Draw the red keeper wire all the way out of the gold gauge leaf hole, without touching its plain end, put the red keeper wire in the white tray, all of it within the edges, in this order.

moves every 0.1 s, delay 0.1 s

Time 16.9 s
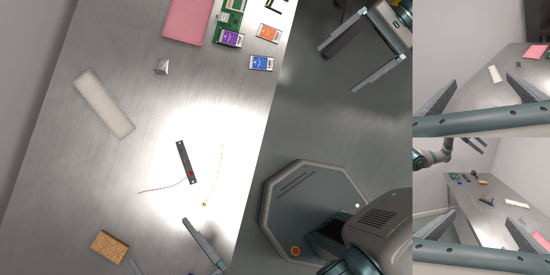C582 R579700322429546447436490576128e674739354 L469680219439535571579525555128e497721118

R502499500 L502499500
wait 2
L501500501500500499500
L501502501500500498500
L501504503501500497500
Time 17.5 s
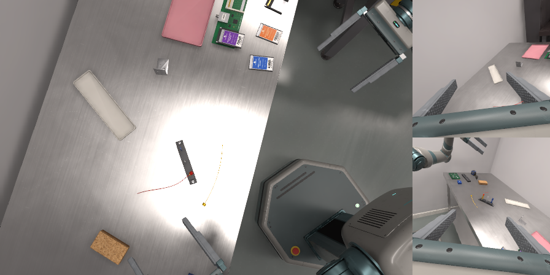C582 R579700322429546447436490576128e674739354 L469680219439535571580524555128e497721118

L501505504501500496500e497503504
L501507505501500495500e496503506
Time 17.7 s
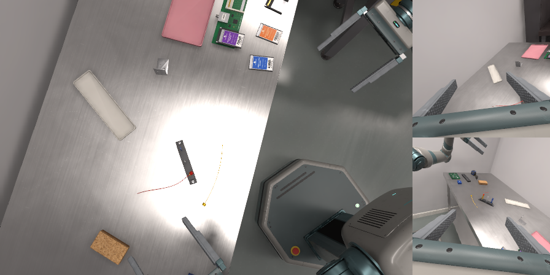C582 R579700322429546447436490576128e674739354 L469680220440536571580523555128e497721118

L501508506501500495500e495504508
L502510507501500494500e496504506
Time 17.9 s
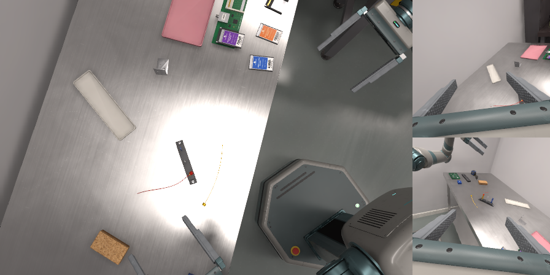C582 R579700322429546447436490576128e674739354 L469682221441537572580521556128e496721119

L502511508501500493500e495503508
L502513509501500492500e495504508
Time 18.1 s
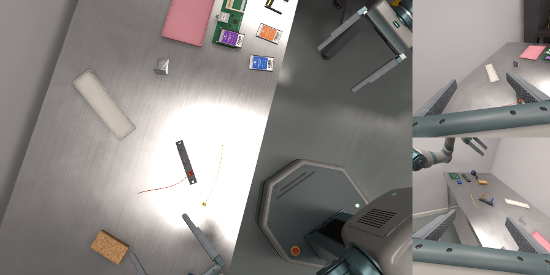C582 R579700322429546447436490576128e674739354 L469683222442538572581518556128e495722120

L502514511501500491500e495503507
L502515512501500490500e494502510
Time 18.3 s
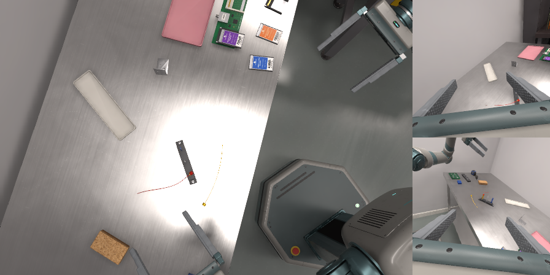C582 R579700322429546447436490576128e674739354 L469685223444540572582515556128e495723121

L503516513501500490500e494502510
L504516514500500489500e492502511
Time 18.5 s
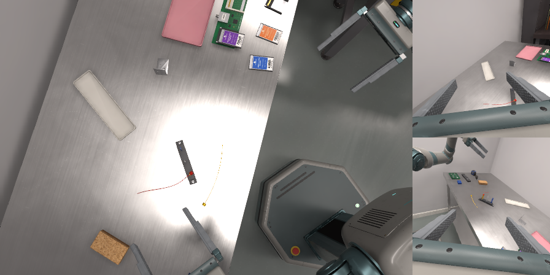C582 R579700322429546447436490576128e674739354 L469688225446543572582510556128e494723123

L505517515500500489500e492502512
L505518515500500488500e492502513
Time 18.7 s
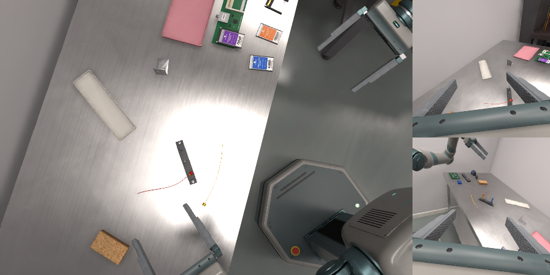C582 R579700322429546447436490576128e674739354 L469690227448546572583505556128e493724124

L506518516500499488500e492502512
L506519516500499488500e492502514
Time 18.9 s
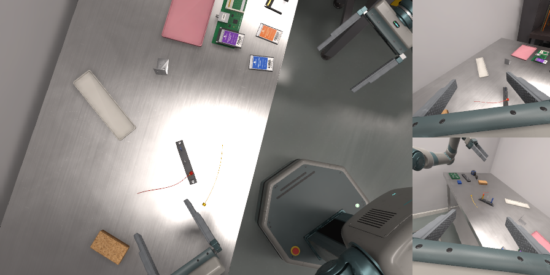C582 R579700322429546447436490576128e674739354 L469693230451549572583500556128e492724126

L507519517499499488500e491501515
L508519517499499488500e491501516
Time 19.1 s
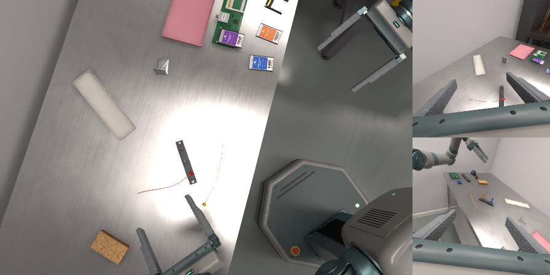C582 R579700322429546447436490576128e674739354 L470696232454552572582494557128e490724128

L508519518498499488500e491498515
L509518518498499488500e491497515
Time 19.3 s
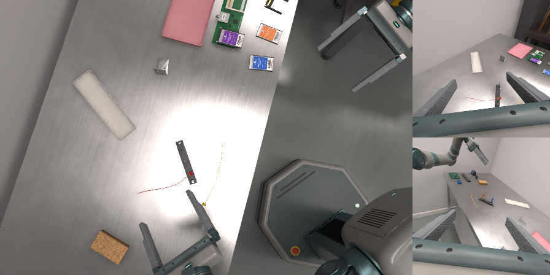C582 R579700322429546447436490576128e674739354 L471700235457555571581489557128e489725131

L509518517498499488500e492496514
L510518516497498488500e491496515
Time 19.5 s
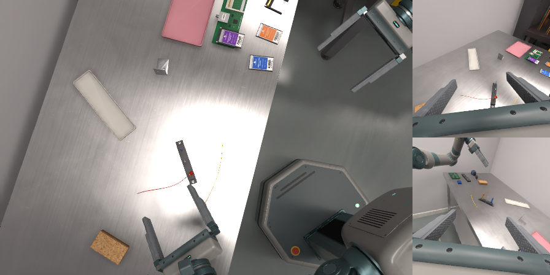C582 R579700322429546447436490576128e674739354 L472703238460559571580485558128e488724133

L510518516497498488500e491496516
R501499499 L510517515496498489500e491494516
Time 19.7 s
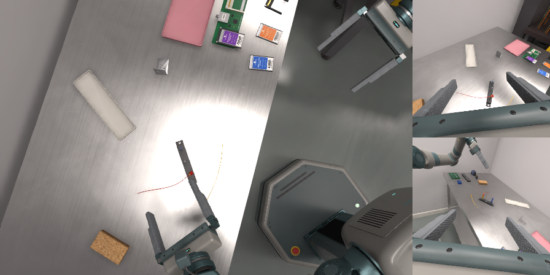C582 R579700322429546447436490576128e674739354 L473706240464562569579480559128e486724135

L510517515496497489500e491494516
L510516513496497490500e493491514
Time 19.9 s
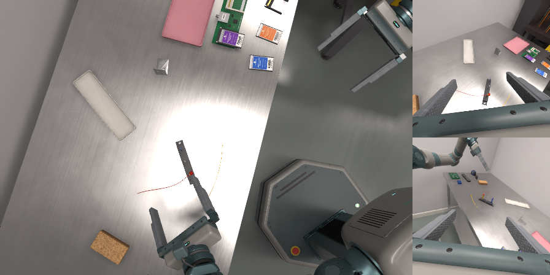C582 R579700322429546447436490576128e674739354 L474709243467566568576476560128e485723138

L510516512496497490500e493493515
L510515511495496491500
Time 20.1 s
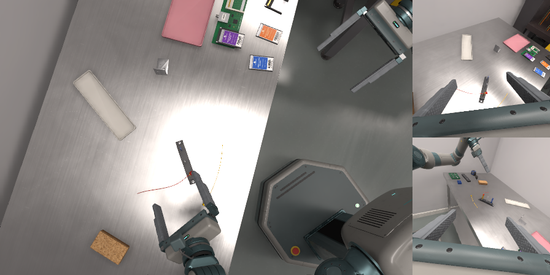C582 R579700322429546447436490576128e674739354 L476711245470569566574474562128e484722140

L509514510495496491500e493491513
L509513509495496492500e493492513
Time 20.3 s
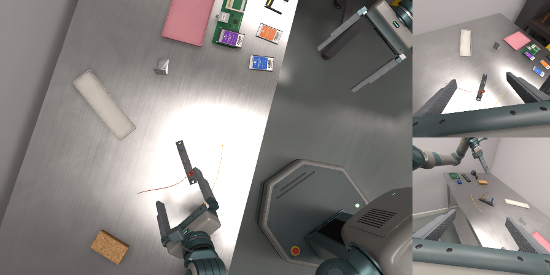C582 R579700321429546447436490576128e674739354 L477714247472572563571471564128e483721142

L508513507495496492500e494493512
L508512506495496493500e494493513
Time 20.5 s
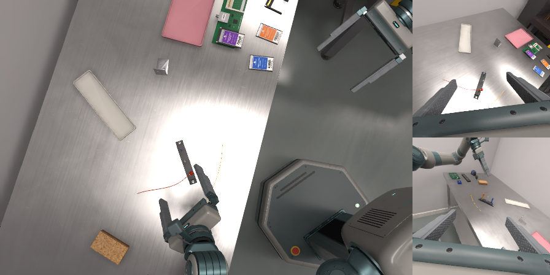C582 R579700322429546447436490576128e674739354 L478716249474575560568470567128e482719144

L507511505495495494500e495490510
L506510504495495494500e495491511
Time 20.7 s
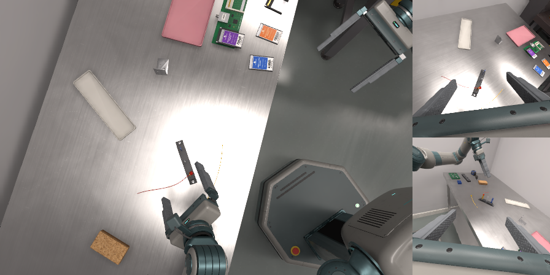C582 R579700322429546447436490576128e674739354 L479718250476578558566469569128e481718145

L505510503495495495500e496490508
L505509502495495495500e496491508
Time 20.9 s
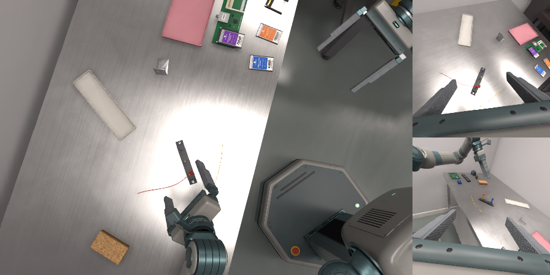C582 R579700322429546447436490576128e674739354 L480720250477580555563469572128e480716147

L504508501495495496500e496492508
L504507500496495496500e497492508
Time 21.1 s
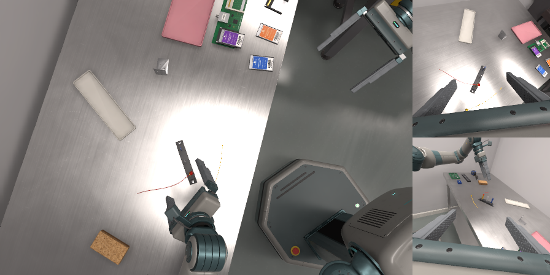C582 R579700322429546447436490576128e674739354 L480722251478582552560469574128e480714148

L503506500496496497500e497493507
L503506499496496497500e497495506
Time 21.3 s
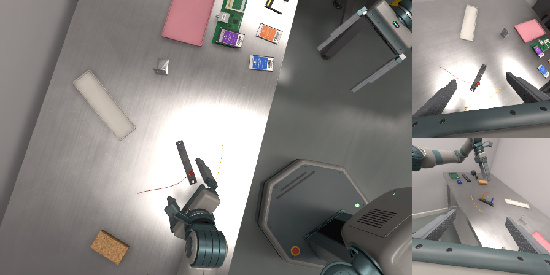C582 R579700322429546447436490576128e674739354 L481723251478584549557470576128e479713149

L503505499497496497500e498494506
L502504499497496498500e498494505
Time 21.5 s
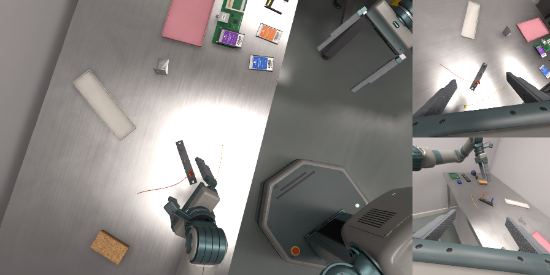C582 R579700322429546447436490576128e674739354 L481724251479586547555471578128e479712149

L502503499497497498500e498494504
L502502499
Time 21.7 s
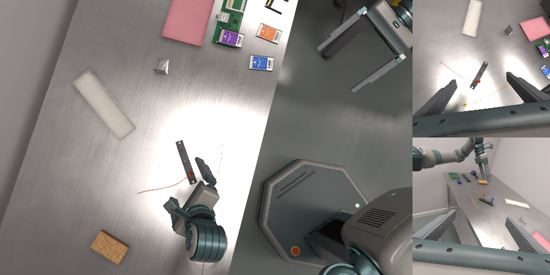C582 R579700322429546447436490576128e674739354 L481725251479587545553471580128e479711150

L502502499498498499500
L501501499
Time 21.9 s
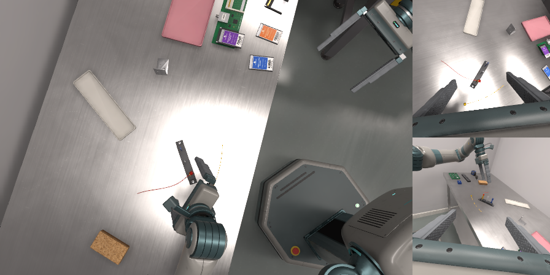C582 R579700321429546447436490576128e674739354 L481726251479588544551472581128e479710150

hold
L501500499
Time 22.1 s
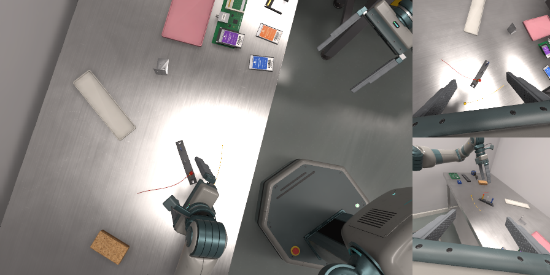C582 R579700321429546447436490576128e674739354 L481726251479588543551472582128e478710151

hold
hold
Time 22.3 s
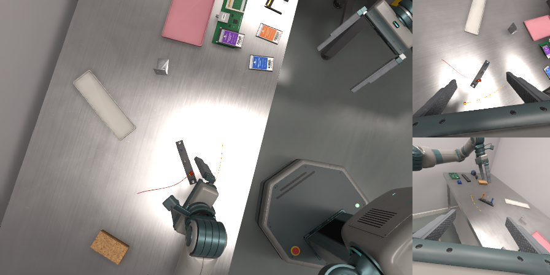C582 R579700322429546447436490576128e674739354 L481727251479588542550472582128e478710151

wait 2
L503498500
L503497499
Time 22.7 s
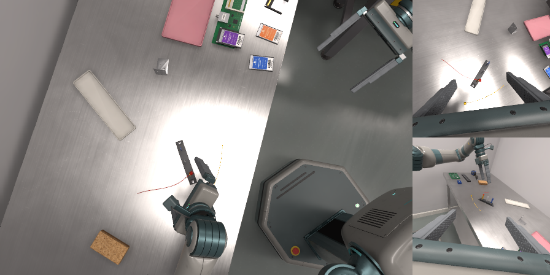C582 R579700322429546447436490576128e674739354 L481727251479588542550472582128e479710151

hold
hold
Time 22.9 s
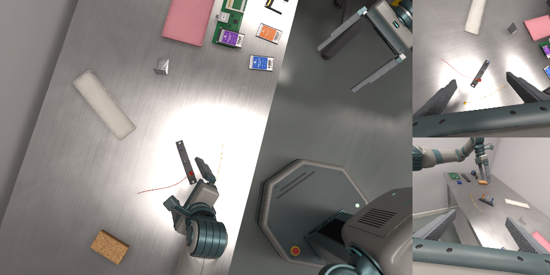C582 R579700322429546447436490576128e674739354 L482726251479588542550472582128e478710151

hold
L502500501499496500494
L502502503498493501482
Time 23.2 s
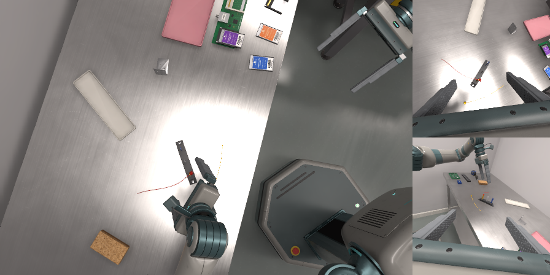C582 R579700322429546447436490576128e674739354 L482726250479588542550472582128e478710151

L503504506496487502500e491501530
L503506508495482503488e490497539
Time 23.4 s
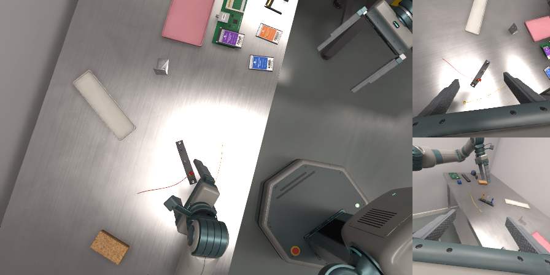C582 R579700321429546447436490576128e674739354 L482726251478588541548473584110e478710152

L504506509494478503500e489491543
R502499500e500500500 L505506510494476504488e491486546
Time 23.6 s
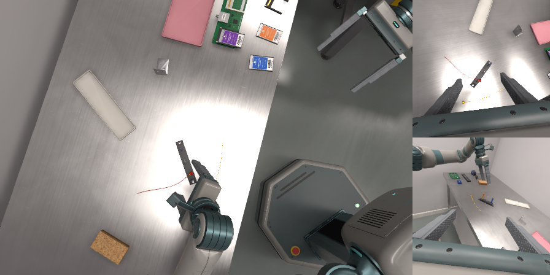C582 R579700321429546447436490576128e674739354 L482728252474589537541476588098e477710157

Re500501500 L505506509494475504500e492481546
L506507509494475504488e494479545
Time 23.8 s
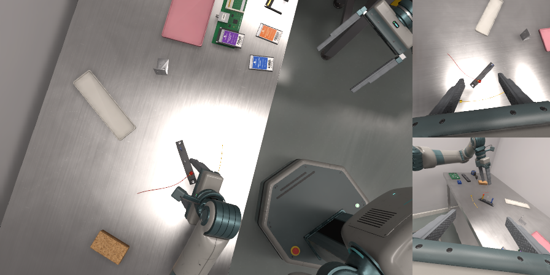C582 R579700322429546447436490576128e674739354 L482729253468590531530479593086e475708164

L506507508493475504500e496473544
L507507507493475504488e498468541
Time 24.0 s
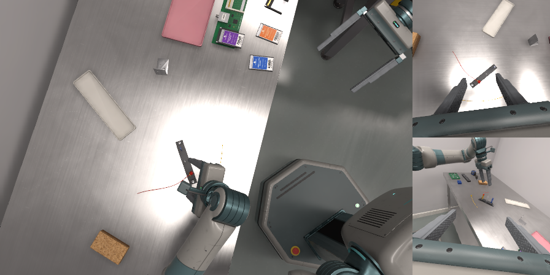C582 R579700322429546447436490576128e674739354 L483730255463590523518483597074e474705171

L508506506493475504500e501461539
L509506504494475504489e505458539
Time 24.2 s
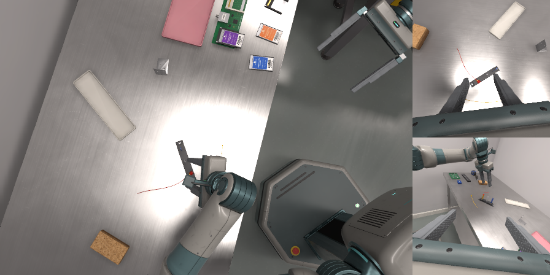C582 R579700322429546447436490576128e674739354 L484732256459590514505487599062e474700177

L509506503494475504500e506458536
L510507502494475504491e509460539
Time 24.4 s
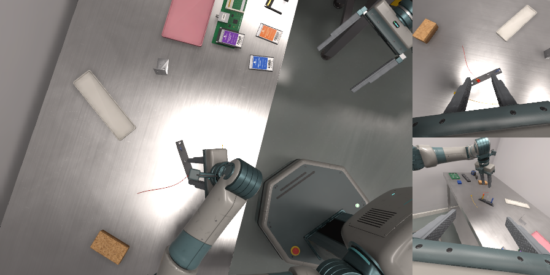C582 R579700322429546447436490576128e674739354 L485733257455589505492490599051e474694183

L510511501493475504500e509466539
L509516502493475504492e509474540
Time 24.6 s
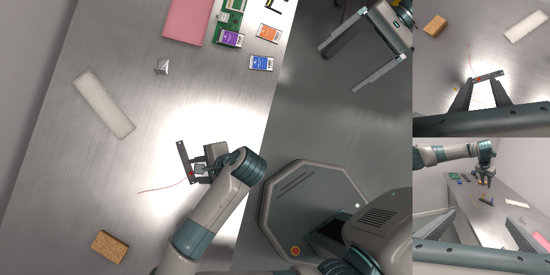C582 R579700322429546447436490576128e674739354 L487734258453588496479493597042e475688189

L507525503494476504500e510480540
L505532503494477503500e510483538
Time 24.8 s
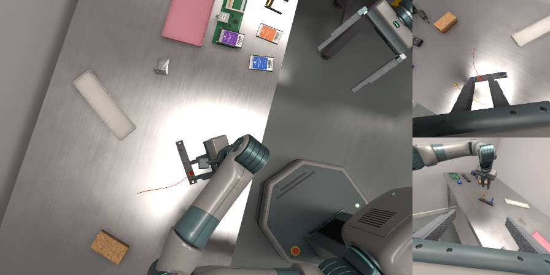C582 R579700322429546447436490576128e674739354 L488736258453587487466496594034e476683195

L503533503495481503500e510485534
L502529502497485502500e508489526
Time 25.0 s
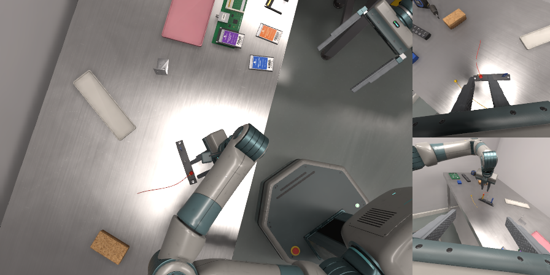C582 R579700322429546447436490576128e674739354 L489741259453586478454498589034e478680200

L501519501e506492517
L501510500499496501497
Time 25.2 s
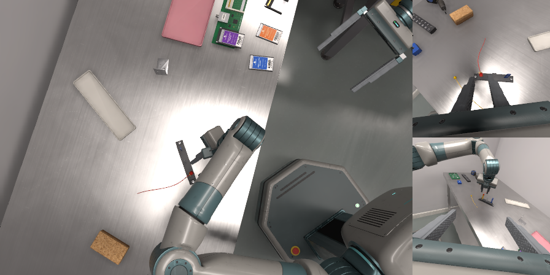C582 R579700322429546447436490576128e674739354 L489746260455584471446500584034e479678205

L501503499500499500497
hold
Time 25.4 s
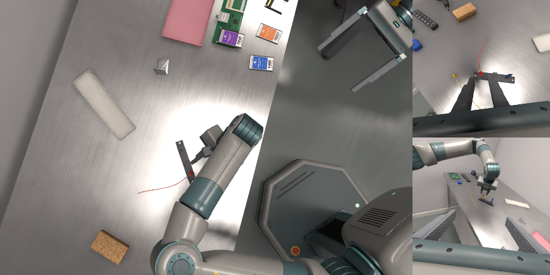C582 R579700322429546447436490576128e674739354 L489748260455584469443500582032e480677207

hold
hold
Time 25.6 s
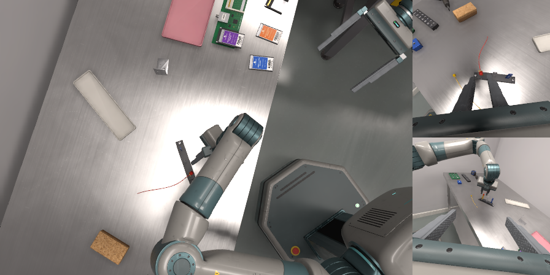C582 R579700322429546447436490576128e674739354 L489749260455584469443500582031e480677207

hold
L497506498e501498500
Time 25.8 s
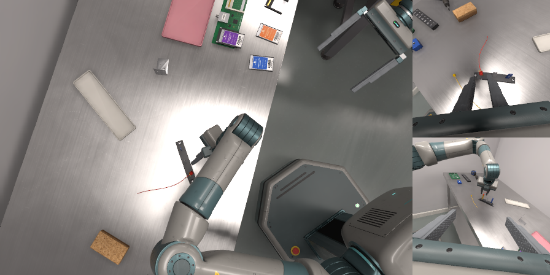C582 R579700322429546447436490576128e674739354 L489749260455584469443500582031e480677207

L494513495500500500497e501496498
L490520492e499500495
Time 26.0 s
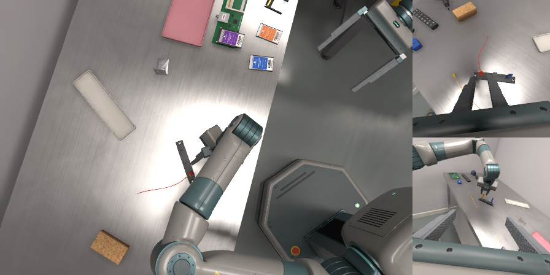C582 R579700322429546447436490576128e674739354 L489750259455584469443500582031e480676207

L489523491
L490521491
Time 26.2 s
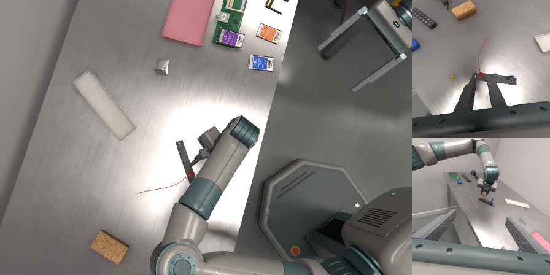C582 R579700322429546447436490576128e674739354 L487753258455584469443500582028e480676206

L493516494
L496508496
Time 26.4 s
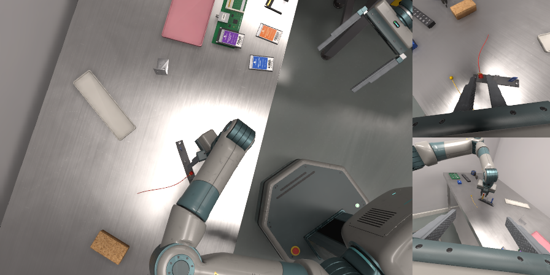C582 R579700322429546447436490576128e674739354 L485756257455584469443500582028e480677205

L498503498
hold
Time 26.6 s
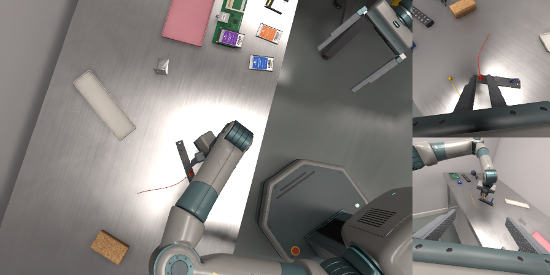C582 R579700322429546447436490576128e674739354 L485758257456584469443500582028e479678204

L500500499500500501472
hold
